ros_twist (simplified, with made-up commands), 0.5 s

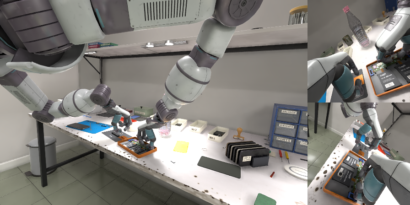R 502 -271 7, 1 1 -100, 41 91 2, 9, tips 24 38 133, 26 79 136, 9 54 93. L 518 -106 51, 2 -1 -100, -98 21 -2, 4, tips 24 -41 133, 27 -76 136, 9 -54 93. Base. Camera -155 -630 362, 89 43 -16, 45 -89 4

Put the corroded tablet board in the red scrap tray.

right_twist: {linear: {x: 0.001, y: -0.001, z: -0.006}, angular: {x: 0.00, y: 0.00, z: 0.00}}
right_gripper: {position: 0.006}
right_thumb: {thumb_x: 0.000, thumb_y: 0.005, thumb_z: 0.000}
right_index: {index_x: 0.001, index_y: -0.007, index_z: -0.001}
right_middle: {middle_x: 0.000, middle_y: 0.000, middle_z: 0.000}
left_twist: {linear: {x: 0.000, y: 0.000, z: 0.000}, angular: {x: 0.00, y: 0.00, z: 0.00}}
left_gripper: {position: 0.004}
left_thumb: {thumb_x: 0.000, thumb_y: 0.000, thumb_z: 0.000}
left_index: {index_x: 0.000, index_y: 0.000, index_z: 0.000}
left_middle: {middle_x: 0.000, middle_y: 0.000, middle_z: 0.000}
cmd_vel: {linear: {x: 0.000, y: 0.000}, angular: {z: 0.000}}
